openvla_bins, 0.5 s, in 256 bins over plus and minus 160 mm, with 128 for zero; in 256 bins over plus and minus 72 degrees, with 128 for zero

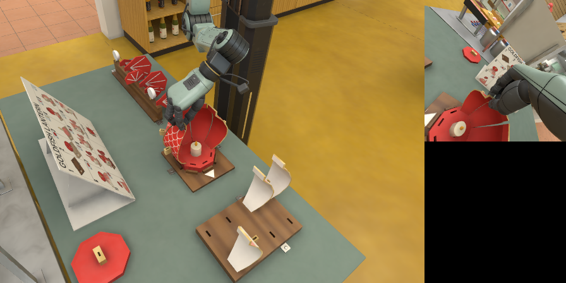R -90 -58 880, -23 59 77, -82 32 -48, 0, tips 19 45 149, 31 64 151, 8 65 150, -13 52 68. Base. Camera 1584, 6 -68 -73

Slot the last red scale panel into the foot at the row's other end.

128 128 128 128 128 128 9 126 116 131 129 134 130 129 134 130 128 128 128 128 128 128
